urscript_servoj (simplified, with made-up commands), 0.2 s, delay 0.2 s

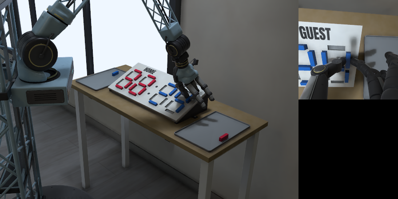R joints -22 39 -17 116 63 19 5, 716 129 101, 28 16 -95, 58 -81 3, 10, tips 0 -18 176, 30 110 167, 0 15 178, -30 111 167. Torso joints 523. Base. Camera 331 -1405 822, 11 90 -43, 99 -12 1
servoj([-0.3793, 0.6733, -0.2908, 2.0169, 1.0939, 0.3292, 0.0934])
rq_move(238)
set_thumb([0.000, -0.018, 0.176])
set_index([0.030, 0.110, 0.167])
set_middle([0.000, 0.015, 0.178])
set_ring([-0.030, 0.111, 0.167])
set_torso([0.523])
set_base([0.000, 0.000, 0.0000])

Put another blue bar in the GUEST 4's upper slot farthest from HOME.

servoj([-0.2577, 0.6574, -0.1560, 2.0585, 1.3454, 0.2519, -0.1993])
rq_move(255)
set_thumb([0.000, -0.015, 0.175])
set_index([0.030, 0.111, 0.167])
set_middle([0.000, 0.010, 0.177])
set_base([0.000, 0.000, 0.0003])
